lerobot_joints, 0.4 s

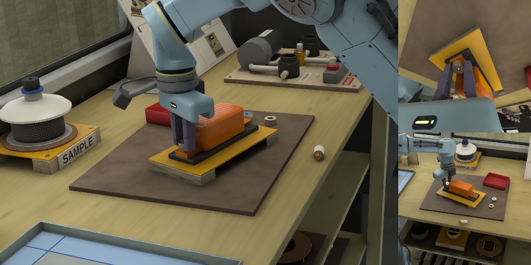R joints -31 36 -56 97 11 77 66, 562 -51 925, 1 0 -100, 85 -53 1, 22. Torso joints 394. Camera 97 807 1331, 42 -83 -38, -90 -43 -6
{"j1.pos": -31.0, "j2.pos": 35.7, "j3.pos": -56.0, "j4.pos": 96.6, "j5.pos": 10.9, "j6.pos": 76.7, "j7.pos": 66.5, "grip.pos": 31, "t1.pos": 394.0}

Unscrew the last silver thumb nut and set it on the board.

{"j1.pos": -28.0, "j2.pos": 34.1, "j3.pos": -49.7, "j4.pos": 96.8, "j5.pos": 8.4, "j6.pos": 73.6, "j7.pos": 52.5, "grip.pos": 0, "t1.pos": 393.6}
